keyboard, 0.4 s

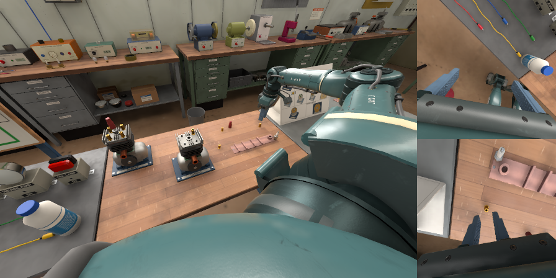R 276 430 592, -1 100 1, -65 0 -76, 26. L -532 238 -57, 1 100 0, 61 0 79, 110. Base. Head -40 45. Camera 497, 0 71 71, 100 0 0

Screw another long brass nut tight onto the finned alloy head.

R> f8 e11
